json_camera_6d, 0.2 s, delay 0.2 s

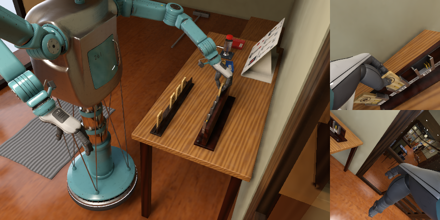R -286 104 873, -4 75 66, 92 29 -28, 96, tips 15 -12 123, 21 106 124, 4 106 125. L 285 -112 1398, -3 77 63, -93 -25 26, 2, tips 13 -37 124, 22 -53 125, 6 -54 124. Base. Camera 1810, 4 -75 -65
{"right": {"position": [-0.286, 0.104, 0.873], "rotation": [0.398, -0.589, 0.703, 0.916, 0.290, -0.276], "gripper": 0.096, "thumb": [0.015, -0.012, 0.123], "index": [0.021, 0.106, 0.124], "middle": [0.004, 0.106, 0.125]}, "left": {"position": [0.285, -0.112, 1.398], "rotation": [-0.356, 0.584, -0.730, -0.934, -0.246, 0.258], "gripper": 0.002, "thumb": [0.013, -0.037, 0.124], "index": [0.022, -0.053, 0.125], "middle": [0.006, -0.054, 0.124]}, "base": [0.000, 0.000, 0.000]}

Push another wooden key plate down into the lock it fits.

{"right": {"position": [-0.284, 0.104, 0.873], "rotation": [0.398, -0.589, 0.703, 0.916, 0.291, -0.275], "gripper": 0.096, "thumb": [0.015, -0.012, 0.123], "index": [0.021, 0.106, 0.124], "middle": [0.004, 0.106, 0.125]}, "left": {"position": [0.283, -0.125, 1.387], "rotation": [-0.357, 0.586, -0.727, -0.934, -0.254, 0.253], "gripper": 0.007, "thumb": [0.013, -0.034, 0.123], "index": [0.022, -0.056, 0.125], "middle": [0.006, -0.057, 0.124]}, "base": [0.000, 0.000, 0.000]}
